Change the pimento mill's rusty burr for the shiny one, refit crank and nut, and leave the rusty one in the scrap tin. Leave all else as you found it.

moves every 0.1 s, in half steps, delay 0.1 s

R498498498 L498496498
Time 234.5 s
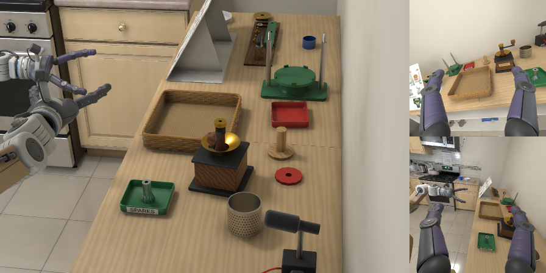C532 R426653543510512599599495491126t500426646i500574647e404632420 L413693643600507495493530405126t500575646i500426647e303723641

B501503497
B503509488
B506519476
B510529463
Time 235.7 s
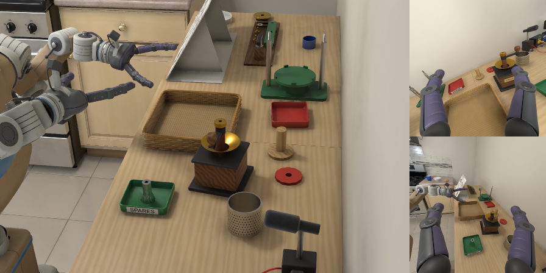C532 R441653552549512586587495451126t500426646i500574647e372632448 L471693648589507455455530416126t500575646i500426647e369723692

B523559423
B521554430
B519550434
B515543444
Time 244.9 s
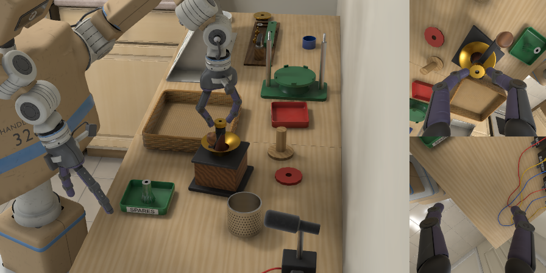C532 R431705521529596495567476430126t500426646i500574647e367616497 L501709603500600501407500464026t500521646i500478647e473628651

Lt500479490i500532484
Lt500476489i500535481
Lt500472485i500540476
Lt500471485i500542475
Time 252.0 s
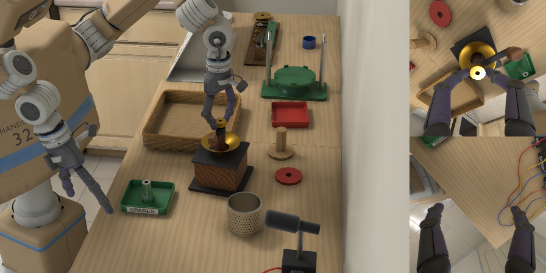C532 R431705521529596495567476430126t500426646i500574647e367616497 L501710603500600500433500426025t500521646i500479647e472627650

L496496499500416500500t500487495i500522491
L498496502500394498500t500486495i500524491
L498496502500390498500t500485494i500524490
L498496502500386500500e506510499
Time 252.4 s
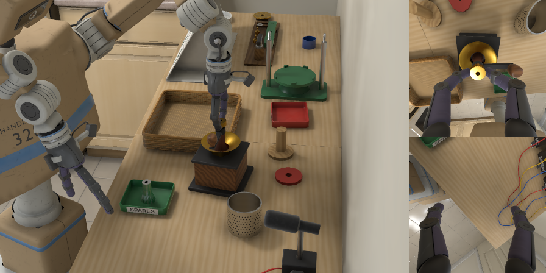C532 R431705521529596495567476430126t500426646i500574647e367616497 L501710603500600500494500400023t500521645i500481646e475630651

L498496502500388500500
L498496502500388500500t500486495i500522492e499500494
L498496502500386500500
L498496502500388500500t500487495i500520492e497496493
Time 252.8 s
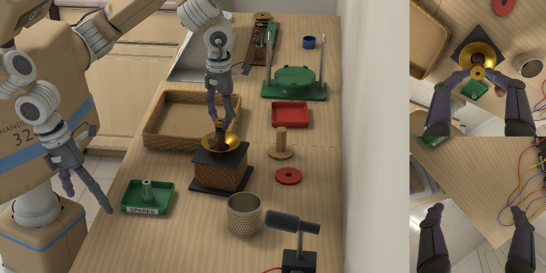C532 R431705521529596495567476430126t500426646i500574647e367616497 L501709603500600500567500425023t500521645i500481646e475630651

L498496502500386500500t500488495i500519492
L498496502500390498500t500489496i500517493e499498494
L498496502500386500500t500490496i500516494
L498496502500386500500t500490497e497498493
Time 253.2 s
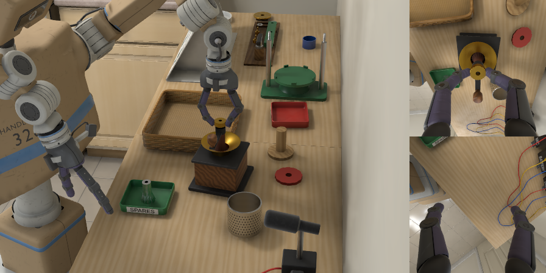C532 R431705521529596495567476430126t500426646i500574647e367616497 L501709603500600500599500485024t500521645i500481646e475630651

L498498502500388500500
L495496503500388500500e499500494
L495496503500386500500e499498496
L497496504500386500500
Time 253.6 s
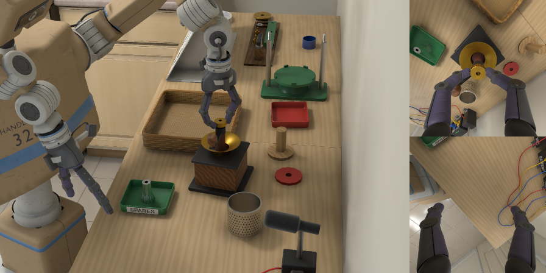C532 R431705521529596495567476430126t500426646i500574647e367616497 L501709603500600500574500567024t500521646i500481646e475630651

L496496501500386500500i500515495e499498494
L495498503500388500500
L495496503500388500500t500491497i500514495e499498494
L496496501500388500500t500492497i500514495
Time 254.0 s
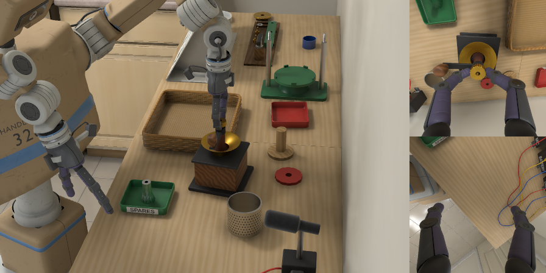C532 R431705521529596495567476430126t500426646i500574647e367616497 L501709603500600500505500600024t500521646i500480647e475630651

L496496501500386500500i500513495e497498493
L496498501500388500500t500493498i500512496
L496496501500386500500e499498494
L496496501500388500500t500492497i500514495e501500496
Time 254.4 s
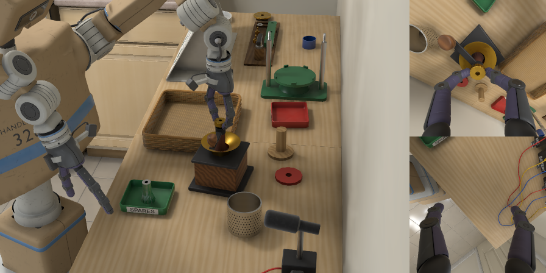C532 R431705521529596495567476430126t500426646i500574647e367616497 L501709603500600501432500573024t500521646i500480647e475630651

L496496501500396500500t500494498i500511497
L496498501500430500500t500498499i500504499
L496498499498474500500t500501500i500499500
L496498499500536500500t500503500i500497500
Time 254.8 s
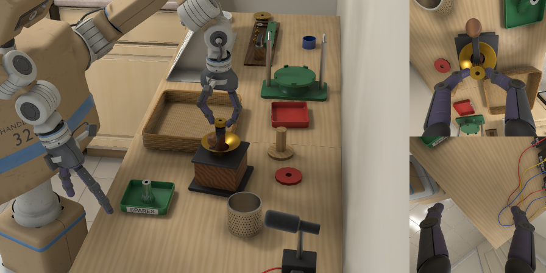C532 R431705521529596495567476430126t500426646i500574647e367616497 L501709603500600501405500531025t500521646i500479647e476631651

L496496501500586500500t500505500i500495500e489486492
L496496501500612500500t500508500i500492499
L496496499500618500500t500505500
L498498500500620500500i500496499
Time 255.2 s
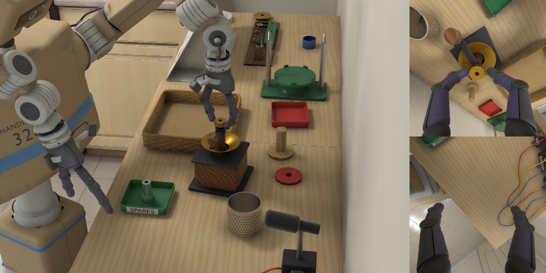C532 R431705521529596495567476430126t500426646i500574647e367616497 L501709603500600500437500578038t500527646i500473647e474629651

L498498500500620500500i500499500
L498498502500618500500
L498496502500618500500e501502496
L498498502500616500500
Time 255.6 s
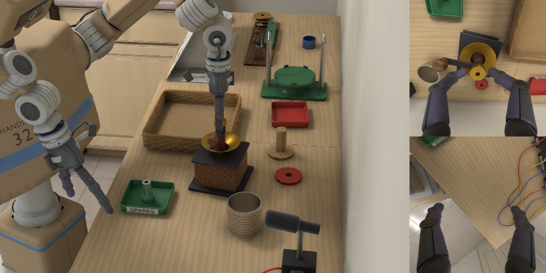C532 R431705521529596495567476430126t500426646i500574647e367616497 L501709603500600500526500596041t500529646i500471646e473627651

L498498500500618500500e503506494
L498498500500618500500
L496498501500618500500e503502496
L496496501500620500500e503502496
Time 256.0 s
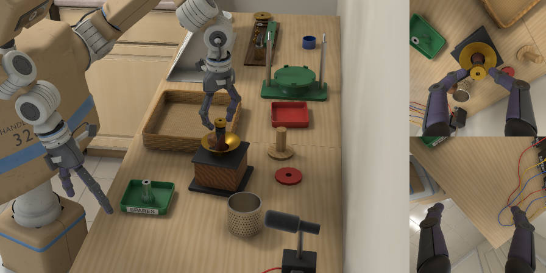C532 R431705521529596495567476430126t500426646i500574647e367616497 L501709603500600500589500545041t500529646i500471646e473627651

L498498502500616500500
L498498502500618498500e503504494
L498496500500616498500
L496498501500616500500e505506497
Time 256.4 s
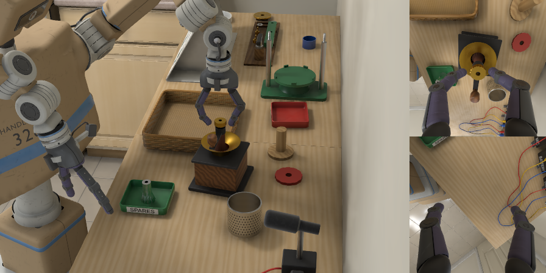C532 R431705521529596495567476430126t500426646i500574647e367616497 L501709603500600500597500475041t500529646i500471646e473627651

L498498502500620500500
L498498502500618500500e503504496
L498496500500618500500
L496498499500618500500e505504495
